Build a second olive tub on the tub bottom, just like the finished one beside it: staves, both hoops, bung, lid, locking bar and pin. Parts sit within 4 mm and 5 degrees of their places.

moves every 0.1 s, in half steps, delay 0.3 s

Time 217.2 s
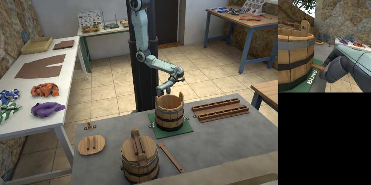C534 R529718537488586450406474478008t521536649i521573650m508554576r487551567e496660627

hold
hold
R499500499
R500498497
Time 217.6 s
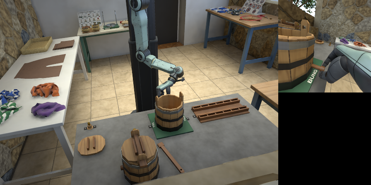C534 R529718537488586451406475478008t521536649i521573650m508554576r487551567e496660627

R502498493
R502498487501498501500
R502500484
R504500485
R505498482
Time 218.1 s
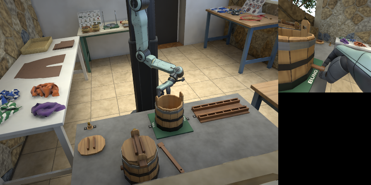C534 R529717536488586451406474477008t521536649i521573650m508554576r487551567e497660626

R505498479
R505500476
R506500475
R507498476
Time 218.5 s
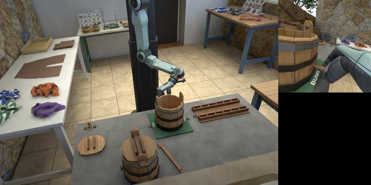C534 R530717532488586451406474477008t521536649i521573650m508554576r487551567e499660624

R505500479
R503500486
R503500492
R501500496t500517495
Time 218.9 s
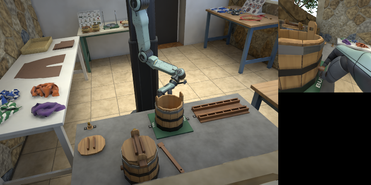C534 R531717526488586451406474477008t521536649i521573650m508554576r487551567e503659621

hold
hold
Rt501513497i502487496
Rt501504499i501495499
